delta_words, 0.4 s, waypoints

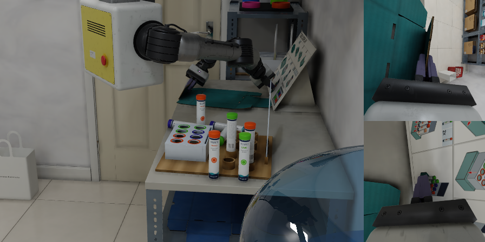R 399 616 2206, 60 65 46, 73 -68 2, 0. L 27 635 2221, -56 66 -50, -83 -48 30, 3. Base. Camera 1528, 0 34 94, 100 0 0

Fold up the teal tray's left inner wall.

R right 15 down 2 near 4 tipright 1 open 5 L left 5 down 5 near 10 tipnear 1 tipleft 2 close 3 B500500500
